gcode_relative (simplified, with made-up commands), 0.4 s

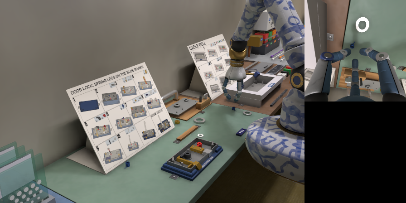R 355 -328 890, 0 1 -100, 42 91 1, 26, tips 0 -21 147, 18 10 147, -18 10 147. Base. Camera 71 1113 1426, 41 -84 -36, -90 -43 -2

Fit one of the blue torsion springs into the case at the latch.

G91 G1 X0.3 Y-9.3 Z-6.4 A0.1 B0.2 C2.4 S25.9
